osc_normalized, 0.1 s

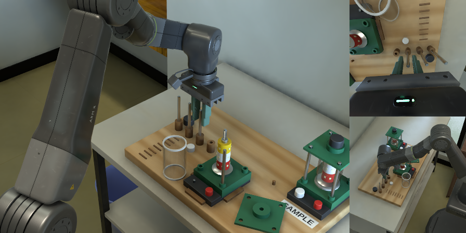R 607 134 115, 0 0 -100, -1 100 0, 24. Base. Camera -182 -663 946, 53 60 -59, 75 -66 0

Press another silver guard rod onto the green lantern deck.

[-0.002, -0.002, -0.002, 0.000, 0.000, 0.000, 0.57, 0.000, 0.000, 0.000]
